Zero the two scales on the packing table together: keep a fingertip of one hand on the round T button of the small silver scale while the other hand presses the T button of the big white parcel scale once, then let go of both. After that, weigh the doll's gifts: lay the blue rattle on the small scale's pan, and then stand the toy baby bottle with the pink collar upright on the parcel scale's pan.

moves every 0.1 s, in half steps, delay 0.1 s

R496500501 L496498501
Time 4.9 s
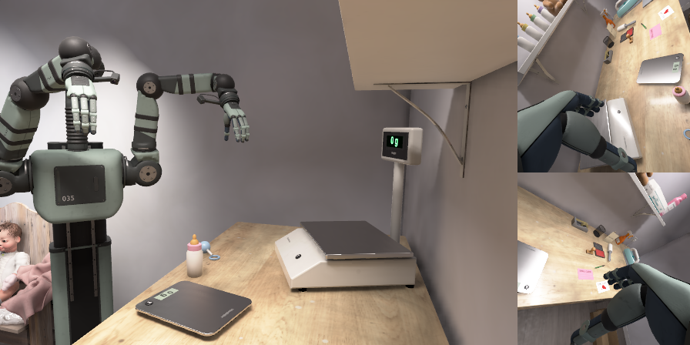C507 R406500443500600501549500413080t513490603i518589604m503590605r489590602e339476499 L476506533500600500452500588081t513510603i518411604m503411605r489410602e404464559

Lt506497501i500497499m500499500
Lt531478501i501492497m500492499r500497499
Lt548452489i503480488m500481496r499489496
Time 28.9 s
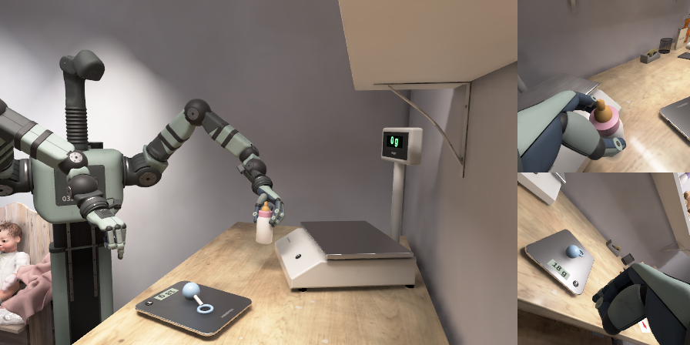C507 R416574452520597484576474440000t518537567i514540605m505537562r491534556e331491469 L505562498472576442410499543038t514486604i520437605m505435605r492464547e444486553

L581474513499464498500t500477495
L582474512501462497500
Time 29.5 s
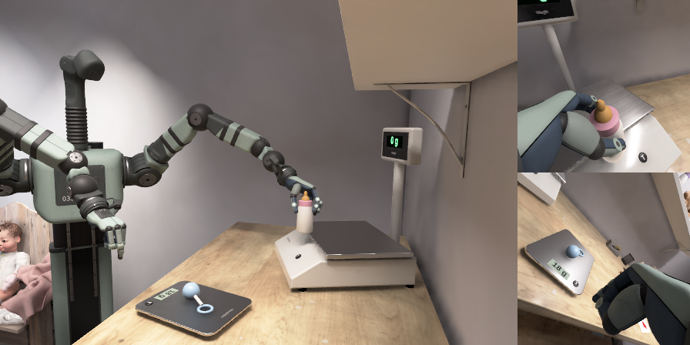C507 R416574452520597484576474440000t518537567i514540605m505537562r491534556e331491469 L534556502498577436400500503038t513487605i520437605m505435605r492464547e447490550

L584482510499464498500
L582486512499464498500
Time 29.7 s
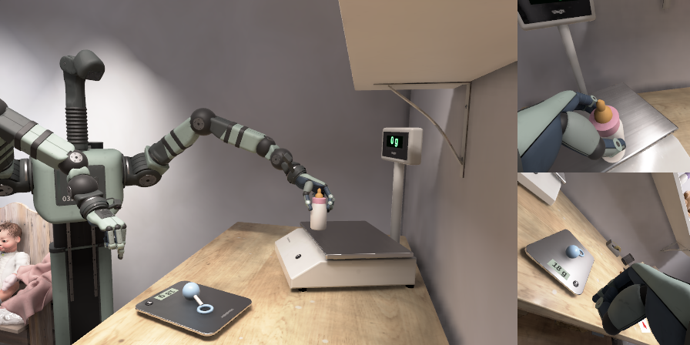C507 R416574452520597484576474440000t518537567i514540605m505537562r491534556e331491469 L544554503506577436401499490038t513487605i520437605m505435605r492464547e450493549

L575492511500466500500
L566500508500470500500
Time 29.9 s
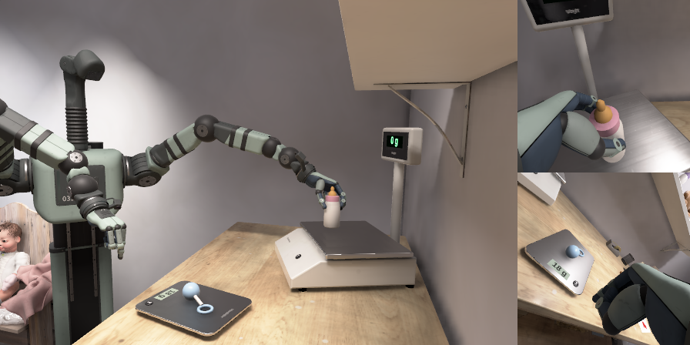C507 R416574452520597484576474440000t518537567i514540605m505537562r491534556e331491469 L553553504515577437403499477038t513487605i520437605m505435605r492464547e453499548

L543512506499478498500
L521522504499488498500
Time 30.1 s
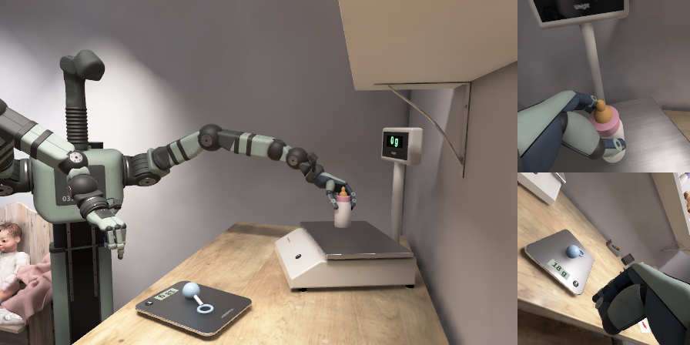C507 R416574452520597484576474440000t518537567i514540605m505537562r491534556e331491469 L561554505521577439406499467038t513487605i520437605m505435605r492464547e456506547

L503526503499494498500
L497524503
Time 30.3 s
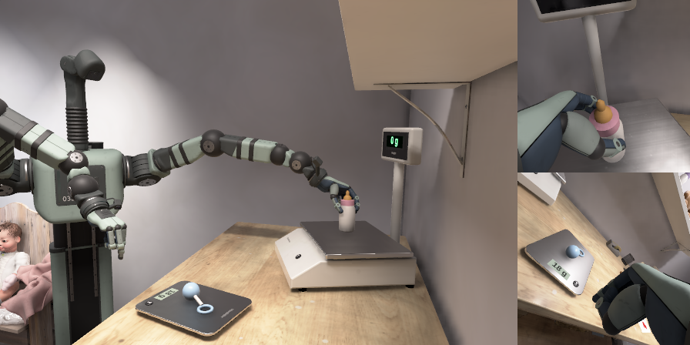C507 R416574452520597484576474440000t518537567i514540605m505537562r491534556e331491469 L563557506523577440407499463038t513487605i520437605m505435605r492464547e458511546

L494514500
hold
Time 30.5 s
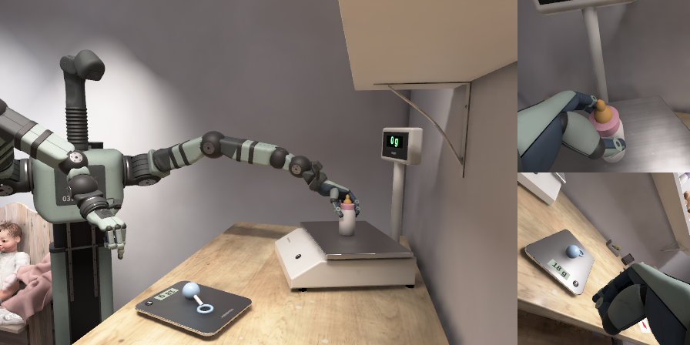C507 R416574452520597484576474440000t518537567i514540605m505537562r491534556e331491469 L563559506524576440407500463038t513487605i520437605m505435605r492464547e459512545

hold
hold
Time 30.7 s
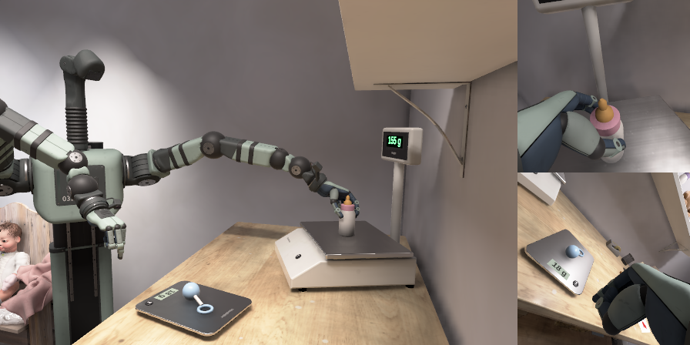C507 R416574452520597484576474440000t518537567i514540605m505537562r491534556e331491469 L563559506524576440407500463038t513487605i520437605m505435605r492464547e459512545

L494502502
L494506502t500482496i499507499m500511497
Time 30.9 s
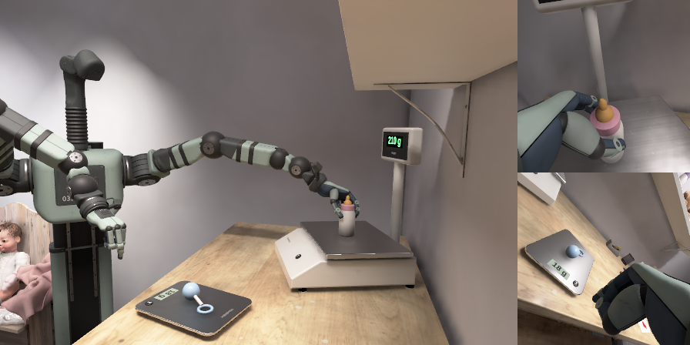C507 R416574452520597484576474440000t518537567i514540605m505537562r491534556e331491469 L563559506524576440407500463038t513487605i520437605m505435605r492464547e459512545

Lt500494499i500502499m500504499
Lt500501500i500499500m499500500
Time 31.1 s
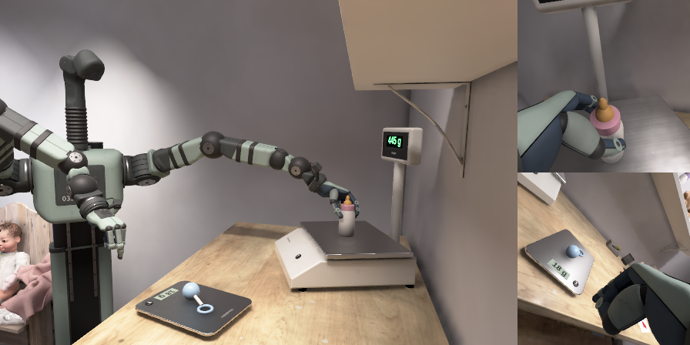C507 R416574452520597484576474440000t518537567i514540605m505537562r491534556e331491469 L563560506524576440407500463038t513487604i520437605m505434605r492464547e459512545

L496504501m500499500
Lt499500500i500499500
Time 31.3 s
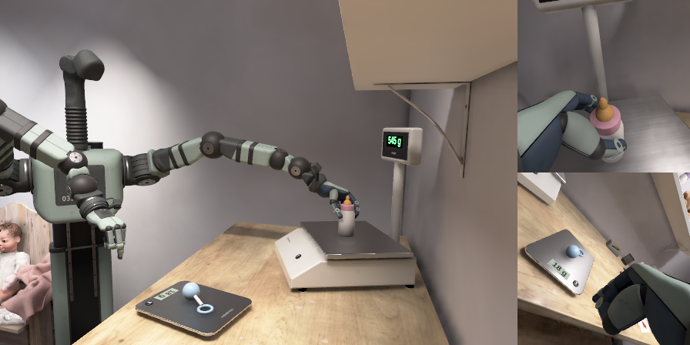C507 R416574452520597484576474440000t518537567i514540605m505537562r491534556e331491469 L563560506524576440407500463041t514488604i520436605m504434605r492464547e459512545

Lt499500500m500499500
Lt499502500i500497500m500497500
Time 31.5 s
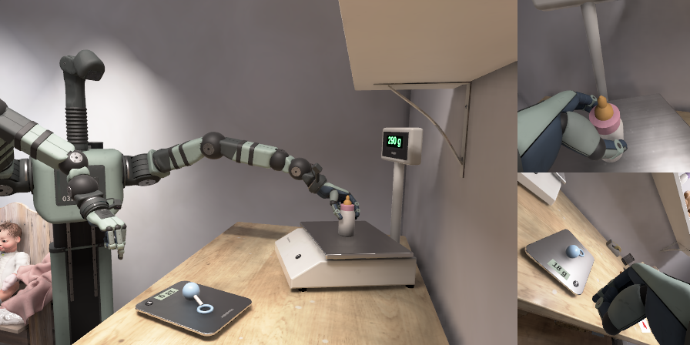C507 R416574452520597484576474440000t518537567i514540605m505537562r491534556e331491469 L563561506524576440407500463042t514489605i520436605m505433605r492464547e459513545

Lt499507500i500494500m500493500r500501502
Lt499509500i500491501m500492500r500501504
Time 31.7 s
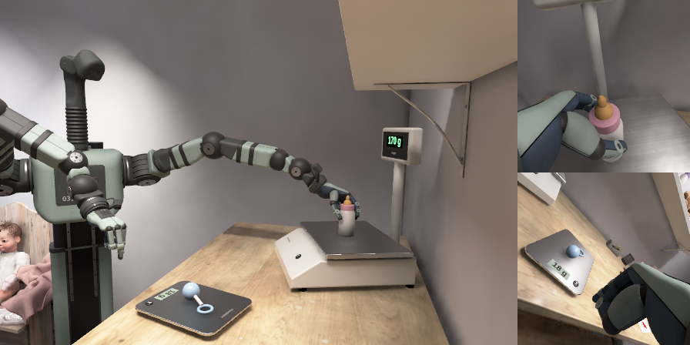C507 R416574452520597484576474440000t518537567i514540605m505537562r491534556e331491469 L563561506524576440407500463045t513490605i520434605m505431605r492464547e459513545

Lt500506500m500495500r500501504
Lt500502500i500496500r500501505
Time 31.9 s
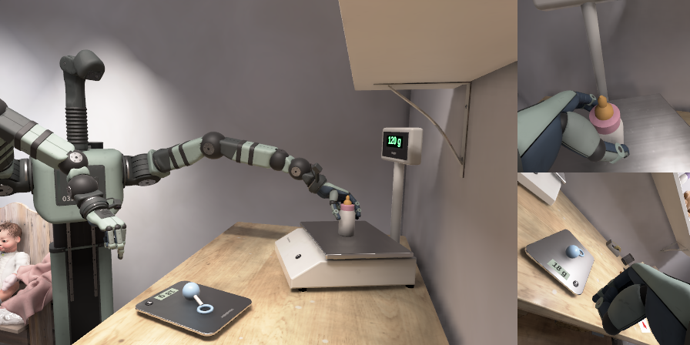C507 R416574452520597484576474440000t518537567i514540605m505537562r491534556e331491469 L563561506524576440407500463057t512496605i520428605m505426605r492465550e459513545

Lm501500500r500501504
L495494504t500502500i500497500m501498500r500501503
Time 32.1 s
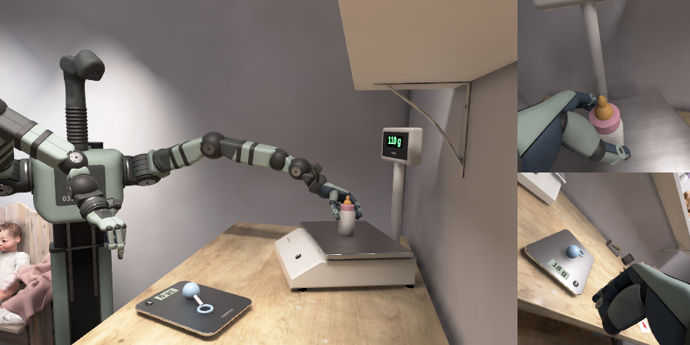C507 R416574452520597484576474440000t518537567i514540605m505537562r491534556e331491469 L563561506524576440407500463059t513497605i520426605m505425605r492466553e459513545

L491476514t500505500i500494500m500494500r500500502
L483456528t500505500i500494500
